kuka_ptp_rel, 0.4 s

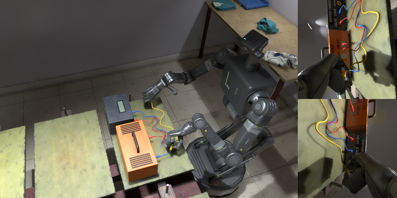R joints 34 24 -25 112 13 -81 -29, 558 -209 69, 48 -49 -73, 70 72 -2, 2, tips 19 34 106, 19 58 108, 6 45 63, -10 43 56, -22 42 51. L joints 27 16 -23 121 -1 -91 -28, 507 203 71, 41 55 -73, -79 61 2, 2, tips 18 -34 106, 18 -58 108, 7 -45 63, -10 -43 56, -22 -42 51. Torso joints 303. Base. Camera 824 905 1286, -17 -66 -73, -97 25 1

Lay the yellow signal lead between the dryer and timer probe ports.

R: PTP_REL {A1 2.96, A2 4.13, A3 1.39, A4 -5.77, A5 18.20, A6 8.19, A7 -14.31}
R: GRIP(0.0)
R: SET_thumb({thumb_x 0.8, thumb_y 3.0, thumb_z -2.0})
R: SET_index({index_x 0.8, index_y -2.0, index_z -1.9})
L: PTP_REL {A1 2.41, A2 3.97, A3 2.51, A4 -3.34, A5 17.77, A6 7.25, A7 -10.98}
L: GRIP(0.0)
L: SET_thumb({thumb_x 0.9, thumb_y -3.1, thumb_z -2.9})
L: SET_index({index_x 0.9, index_y 3.0, index_z -2.9})
